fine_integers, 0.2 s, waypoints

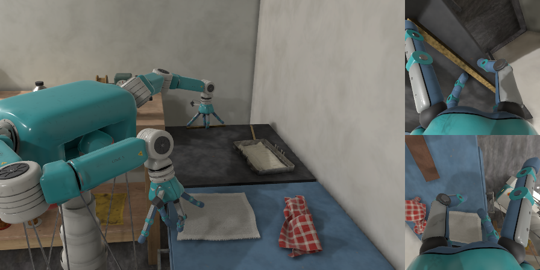R 516 -101 156, 25 2 -97, -93 27 -24, 31, tips 0 -22 123, 93 0 111, 0 22 123, -93 0 111. L 25 831 13, 1 0 -100, -73 69 -1, 29, tips 0 21 124, 96 0 109, 0 -21 124, -94 0 111. Base. Camera 950 -671 698, -49 78 -39, 84 54 3
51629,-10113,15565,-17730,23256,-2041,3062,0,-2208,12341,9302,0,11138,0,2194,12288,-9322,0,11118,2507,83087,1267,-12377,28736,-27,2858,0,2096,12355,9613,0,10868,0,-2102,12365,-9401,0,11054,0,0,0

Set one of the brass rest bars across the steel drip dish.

51678,-10031,15623,-17580,23380,-2083,3156,0,-2139,12347,9595,0,10852,0,2220,12324,-9603,0,10791,2482,83025,710,-12332,28841,-35,1745,0,1496,12355,9582,0,10915,0,-1502,12365,-9737,0,10722,-1,0,0
